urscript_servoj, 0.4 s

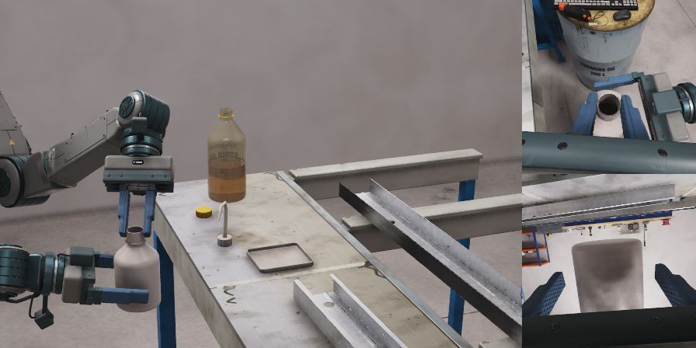R joints 19 -10 88 47 -46 -54, 739 -42 1119, 78 60 -17, -61 79 0, 110. L joints 44 -17 78 24 -96 133, 737 -39 1208, 30 -64 -71, -90 -43 0, 27. Torso joints 943. Camera 1484 -1106 1771, -41 84 -34, 90 44 0
servoj([0.3379, -0.1665, 1.5376, 0.8202, -0.7994, -0.9424]) # right
rq_move(0) # right
servoj([0.7767, -0.2966, 1.3700, 0.4141, -1.6716, 2.3212]) # left
rq_move(192) # left
set_torso([0.943])

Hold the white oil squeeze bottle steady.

servoj([0.3507, -0.1728, 1.5191, 0.8154, -0.7936, -0.9454]) # right
servoj([0.7767, -0.2966, 1.3709, 0.4147, -1.6722, 2.3216]) # left
rq_move(255) # left
